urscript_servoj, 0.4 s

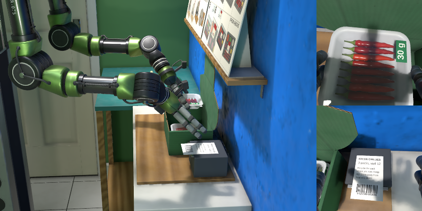R joints 13 -4 94 57 -74 42, 576 -210 190, 71 11 -69, 14 -99 0, 126, tips 0 -75 146, 12 74 147, -12 74 147. L joints -14 1 90 39 -56 78, 582 55 166, 57 0 -82, -2 -100 -1, 117, tips 0 68 146, 12 -67 147, -12 -66 147. Torso joints 795. Base. Camera 395 -1361 724, 6 92 -38, 100 -6 0
servoj([0.2353, -0.0683, 1.6476, 0.9880, -1.2956, 0.7406]) # right
rq_move(0) # right
set_thumb([0.000, -0.075, 0.146]) # right
set_index([0.012, 0.074, 0.147]) # right
set_middle([-0.012, 0.074, 0.147]) # right
servoj([-0.2454, 0.0143, 1.5738, 0.6831, -0.9766, 1.3574]) # left
rq_move(18) # left
set_thumb([0.000, 0.068, 0.146]) # left
set_index([0.012, -0.067, 0.147]) # left
set_middle([-0.012, -0.066, 0.147]) # left
set_torso([0.795])
set_base([0.000, 0.000, 0.0000])

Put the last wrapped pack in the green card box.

servoj([-0.3826, 0.0552, 1.5211, 0.5993, -0.8674, 1.4999]) # left
rq_move(48) # left
set_thumb([0.000, 0.056, 0.148]) # left
set_index([0.012, -0.058, 0.149]) # left
set_middle([-0.012, -0.057, 0.149]) # left
set_base([0.000, 0.000, 0.0001])
